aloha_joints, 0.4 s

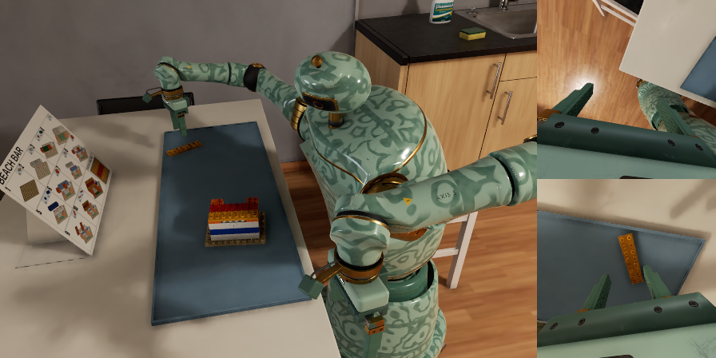R joints 127 80 -92 84 -134 129 -57, 519 -551 97, -1 2 -100, 25 -97 -2, 57. L joints 53 141 -23 126 163 -94 35, 352 432 194, 0 0 -100, 0 -100 0, 110. Torso joints 98. Base. Camera 590 838 792, -22 -80 -56, -95 29 -5
[0.917, 2.462, -0.406, 2.195, 2.842, -1.638, 0.611, 1.00, 2.221, 1.398, -1.601, 1.463, -2.343, 2.257, -0.992, 0.52, 0.098, 0.000, 0.000, 0.000]

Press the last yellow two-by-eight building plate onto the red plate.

[0.916, 2.462, -0.406, 2.195, 2.842, -1.638, 0.611, 1.00, 2.111, 1.417, -1.600, 1.457, -2.262, 2.082, -0.951, 0.52, 0.098, 0.000, 0.000, 0.000]
